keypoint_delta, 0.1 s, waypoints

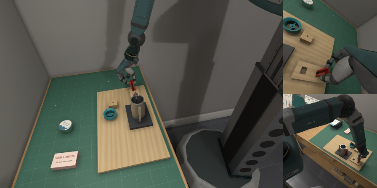R -77 507 683, 29 95 -4, -94 30 17, 6, tips 17 21 125, 22 47 119, 6 36 73. Camera 576, -2 65 76, 100 3 0

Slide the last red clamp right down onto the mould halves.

R500465466508495544519494532t505522495i498489493m500500501
